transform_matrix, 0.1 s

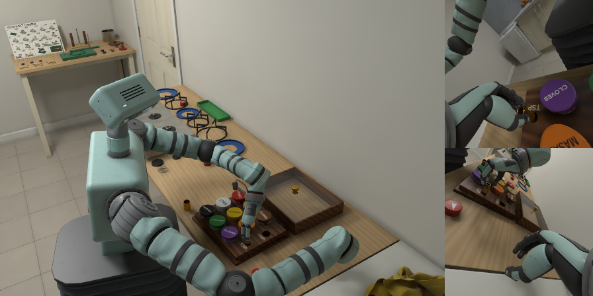R 558 -311 91, 0 0 -100, 26 97 0, 26, tips 13 20 105, 20 59 105, 5 59 105. L 398 -112 69, 1 0 -100, 50 87 1, 10, tips 13 -29 104, 20 -51 105, 5 -51 105. Base. Camera 117 -1016 969, 19 84 -51, 97 -25 -4
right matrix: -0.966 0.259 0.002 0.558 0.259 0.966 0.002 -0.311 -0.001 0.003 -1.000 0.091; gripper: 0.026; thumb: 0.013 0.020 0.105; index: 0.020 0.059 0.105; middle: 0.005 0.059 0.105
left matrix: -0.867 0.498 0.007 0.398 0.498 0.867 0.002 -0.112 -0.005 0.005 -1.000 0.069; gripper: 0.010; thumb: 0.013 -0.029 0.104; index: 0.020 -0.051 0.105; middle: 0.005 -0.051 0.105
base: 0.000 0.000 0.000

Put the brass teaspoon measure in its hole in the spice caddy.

right matrix: -0.966 0.259 0.002 0.558 0.259 0.966 0.002 -0.311 -0.002 0.002 -1.000 0.091; index: 0.020 0.059 0.106; middle: 0.005 0.059 0.106
left matrix: -0.867 0.498 0.007 0.398 0.498 0.867 0.003 -0.113 -0.005 0.006 -1.000 0.064; gripper: 0.000; thumb: 0.015 -0.045 0.098; index: 0.018 -0.042 0.102; middle: 0.005 -0.043 0.101
